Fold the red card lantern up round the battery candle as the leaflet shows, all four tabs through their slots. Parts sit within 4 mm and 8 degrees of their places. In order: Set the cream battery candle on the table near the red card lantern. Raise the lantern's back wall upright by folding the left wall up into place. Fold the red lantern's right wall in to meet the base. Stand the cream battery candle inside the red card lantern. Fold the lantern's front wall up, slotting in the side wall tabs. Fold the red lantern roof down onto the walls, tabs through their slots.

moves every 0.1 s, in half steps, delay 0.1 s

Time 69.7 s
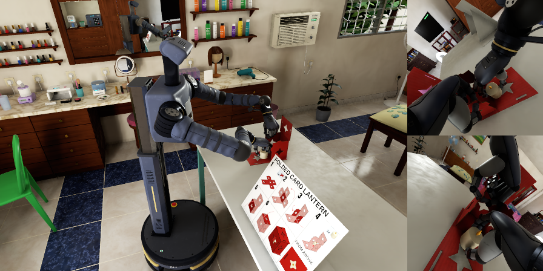C532 R587721564525597506594474521050t515515624i524580626m506580626r490543556l478542551e539658479 L594704577501600500472500596000t517466607i520453606m507455562r490457556l478458551e528667647

Rr500498506l501498506
Rr500499504l501500503
Rr500500503l500500503
Rr500500502l500500502
Rr500500502
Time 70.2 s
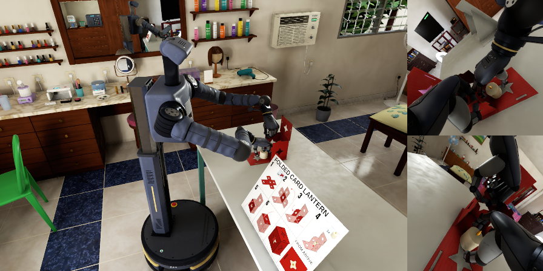C532 R587721564525597506594474521060t515509624i524585626m506584625r490541563l478540557e539658479 L594704577501600500472500596000t517466607i520453606m507455562r490457556l478458551e528667647

R500492500501500494500r500500502
R499482498502502489500r500500502l501500501
R491472496504502481500r500499501
R481468496506500475500t500504500i500496500m500496500r500499501l500499501
R460474492505504473500t500505500m500495500e493512488
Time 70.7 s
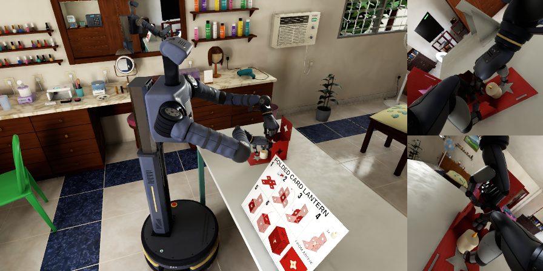C532 R585715564538592508590461520058t515510624i524584626m506583626r490540566l479539559e538659476 L594704577501600500472500596000t517466607i520453606m507455562r490457556l478458551e528667647

R444484490505508473500t500509500i500492500m500491500e489522498
R440504491505510473500t500511500i500488500m500488500e483538506
R445524492504514476500t500511500i500488500m500488500e478548518
R462534496502514480500t500510500i500487500m500487500
R482536497500514486500t500510500i500494500m500494500
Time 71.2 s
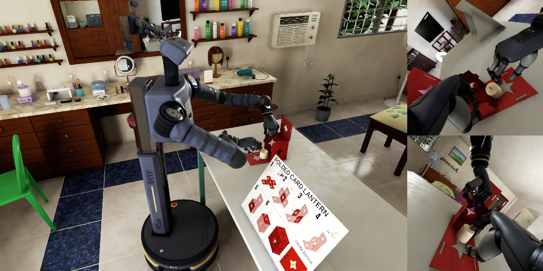C532 R572717561558581507580441509027t515525625i524567626m506566626r490540566l478539560e534668478 L594704577501600500472500596000t517466607i520453606m507455562r490457556l478458551e528668647

R497532499500508493500t500506500i500493500m500494500
R504526500t500504500
R510518501t500503499i500497499m500497499
R513514501t501513496i499493497m500493497r500500498l501501498
R515508502t500501500i500500499m500500499r499500500l501500500
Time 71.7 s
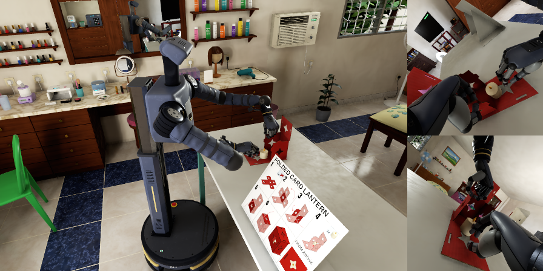C532 R573723561561579505579439506008t516535623i524559624m506559624r490540566l478539559e532673481 L594704577501600500472500596000t517466607i520453606m507455562r490457556l478458551e528667647

R518504503t499498501i500502501m500502501r500500501
R525500503500502500500r500500501l500500501e506492510
R530500507500504500500
R531500509
R530500507
